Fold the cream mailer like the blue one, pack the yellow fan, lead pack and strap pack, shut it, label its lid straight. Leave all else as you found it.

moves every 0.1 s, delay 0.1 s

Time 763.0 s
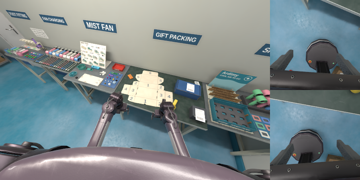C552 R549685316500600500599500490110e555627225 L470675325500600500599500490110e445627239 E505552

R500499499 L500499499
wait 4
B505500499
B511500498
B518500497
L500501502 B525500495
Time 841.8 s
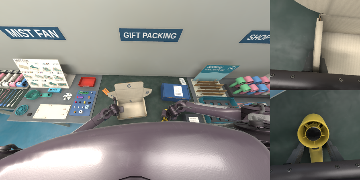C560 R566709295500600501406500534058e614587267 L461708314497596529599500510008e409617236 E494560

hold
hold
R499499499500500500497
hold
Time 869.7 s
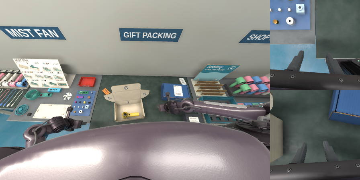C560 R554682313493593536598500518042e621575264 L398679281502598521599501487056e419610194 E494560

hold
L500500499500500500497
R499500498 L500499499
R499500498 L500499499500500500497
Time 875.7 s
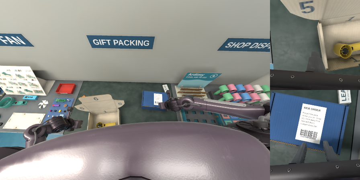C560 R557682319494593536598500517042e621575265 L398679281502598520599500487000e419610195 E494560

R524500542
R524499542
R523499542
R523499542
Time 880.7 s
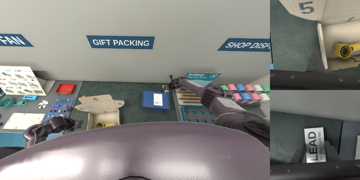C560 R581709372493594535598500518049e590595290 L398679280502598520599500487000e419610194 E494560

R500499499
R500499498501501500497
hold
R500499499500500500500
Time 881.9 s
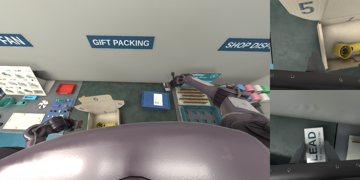C560 R581693372494593535598500517046e604585286 L398679280502598520599500487000e419610194 E494560

R485466479500501500500
R478481467
R472494459500501500500
R471499458e510496488
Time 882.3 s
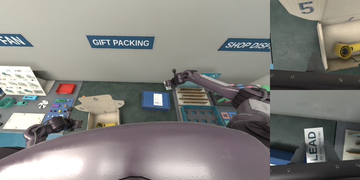C560 R575682363495593535599500516046e611580280 L398679280502598520599500487000e419610194 E494560

R472500459500501500500
R472500458
R471500458499501501500
R472500458
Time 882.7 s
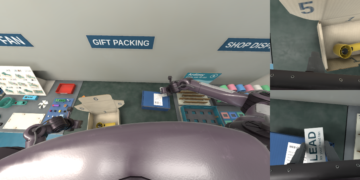C560 R563681345495593536599499514046e615579274 L398679281502598520599500487000e419610194 E494560

R475499462500501500500
R480499470
R487500481
R495500491
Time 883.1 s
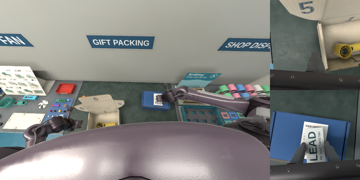C560 R552681329496593535599500513046e616581271 L398679281502598520599500487000e419610194 E494560

R499500497
hold
hold
B499503500
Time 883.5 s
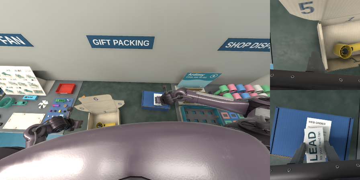C560 R551681327496594535599500513046e616581271 L398679281502598520599500487000e419610194 E494560

B496511501
B491524502
B487536503
B484545504
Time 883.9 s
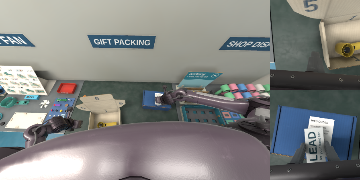C560 R549682327495594535599501513046e613581270 L397679280501598520599501487000e416610193 E494560

B481551505
B479555506
B479556505
B480554505
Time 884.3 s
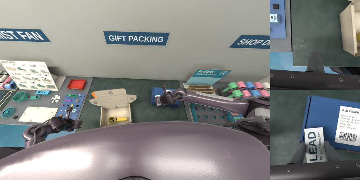C560 R551681327495594535599500513046e614581270 L398679281502598520599500487000e416610193 E494560

B482548504
B485540504
B489531503
B493520502
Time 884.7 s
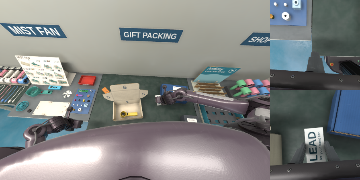C560 R551681328496594535599499513046e618581272 L399680281503598521599500487000e420610195 E494560

hold
hold
hold
hold
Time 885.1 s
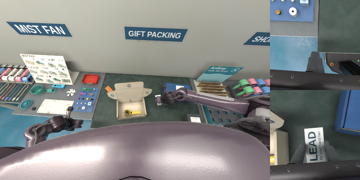C560 R552681328496594535599500513046e618581271 L399679281502598521599500487000e420610195 E494560

hold
hold
hold
hold
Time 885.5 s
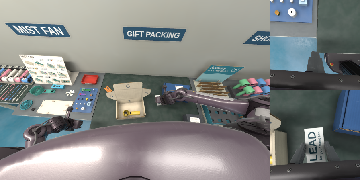C560 R550681327495594535599500513046e616581271 L398679281502598520599501487000e419610194 E494560

hold
hold
R490499497 L504500511500502500540
R476499495 L508501524500505500540
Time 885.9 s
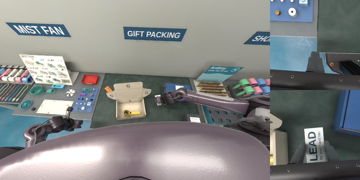C560 R551682327495594535599500513046e616581271 L398679281502598520599500487000e419610194 E494560

R463500493500501500500 L511502537500508500540
R456500493 L513502545500510500540e475507540
R452499492500501500500 L514502548500510500540e475505544
R452499491 L515502547500510500540e486507547
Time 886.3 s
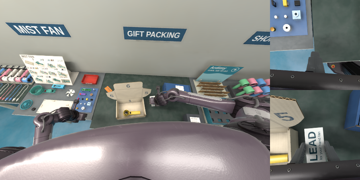C560 R536682325496594535599500512046e609589275 L403680296504598520597501476005e412614208 E494560

R453499490501501500500 L516501547500511500540e495507549
R454500490 L516501547501511500540e499505550
R454505491500501500500 L516501547501511499540
R458512493e462519509 L516501548500510499540
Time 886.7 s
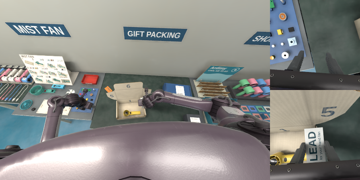C560 R515682321496593536599500511046e595600280 L410682317507598519592501461063e408616228 E494560

R471525497e471509512 L516501549500510500528
R486538501e479503512 L517502548501510500500
R496541502e484501508 L517502547501510500500
R501537502e486502505 L517503547501511501500
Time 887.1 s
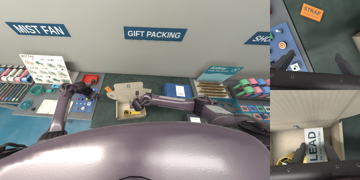C560 R501695320497593535600499510046e580606284 L418683341512598517584500445105e411613255 E494560

R502530501e488503503 L517507546501511500500
R502523500e490503501 L516513543500510500500
R501512499 L514523533500508500500
L512532523501506500500e524480538
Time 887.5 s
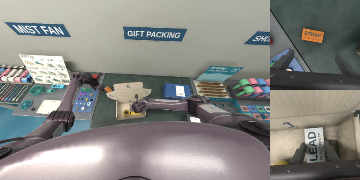C560 R501707321497593536599500510046e576607285 L424687359514598515575499434105e415607272 E494560

R501499499 L508533512e526482532
L506528506501501501500e525479530
L504519501e520480524
L504509497
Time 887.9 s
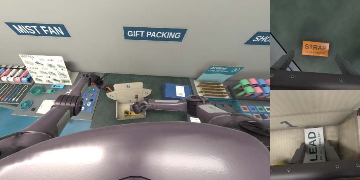C560 R501708320496593536599500510046e576607285 L427701367515598514571500429105e425598286 E494560

L503502495500500500500
hold
hold
L501497497
